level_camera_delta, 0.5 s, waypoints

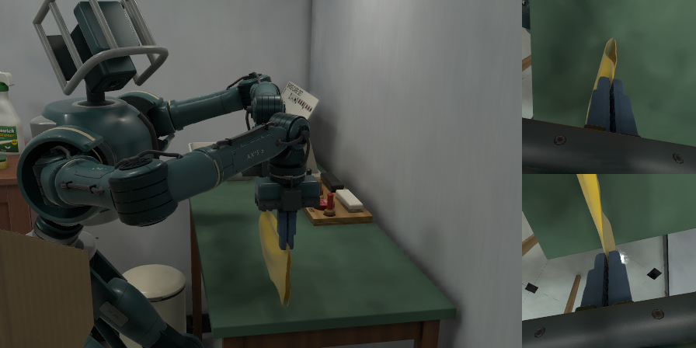R 51 443 1028, 1 100 -1, 98 -1 17, 2. L 17 442 1227, 0 100 0, 99 0 17, 2. Base. Camera 584, 0 29 96, 100 -1 0

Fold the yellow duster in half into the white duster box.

R487467527501509501498 L501467527500509500498 B500500500
